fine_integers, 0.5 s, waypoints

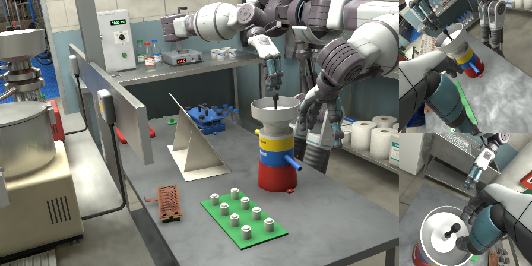R 368 346 381, 1 4 -100, 25 97 4, 41, tips 22 27 153, 33 88 154, 9 88 155. L 424 684 305, 1 0 -100, 17 99 0, 119, tips 21 22 147, 30 -137 149, 5 -138 150. Base. Camera 1121 1533 716, -35 -88 -34, -91 40 -9
36846,34551,38106,4036,31126,608,4073,2152,2732,15349,3334,8844,15434,887,8845,15453,42435,68365,30466,2632,31239,-45,11900,2141,2192,14737,2962,-13737,14929,548,-13809,15002,0,0,0

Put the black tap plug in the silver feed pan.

46375,16530,34367,4027,31165,306,4072,2174,2742,15353,3356,8913,15461,884,8870,15438,42492,68224,30474,2634,31252,-25,11900,2140,2216,14773,2968,-13733,14933,554,-13813,14996,-2,-3,-3
